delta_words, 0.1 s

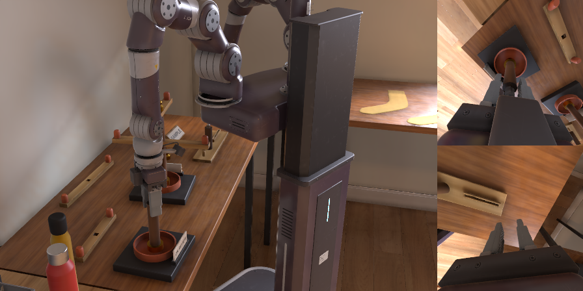R 24 753 1922, 0 100 1, -23 -1 97, 30. L -172 702 1114, 0 100 0, -47 0 88, 38. Base. Camera 856, 0 43 90, 100 1 0

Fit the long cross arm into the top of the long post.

R right 0 tipaway 0 L up 38 B500500500
